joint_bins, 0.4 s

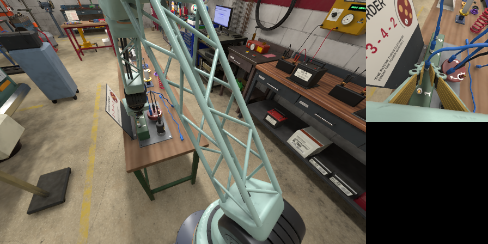R joints -19 38 125 16 -21 -7, 813 230 959, 60 10 -79, 15 -99 0, 17. Torso joints 154. Camera 55 181 1585, 65 -25 -72, -36 -93 0

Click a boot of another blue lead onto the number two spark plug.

128 128 128 128 128 128 41 128
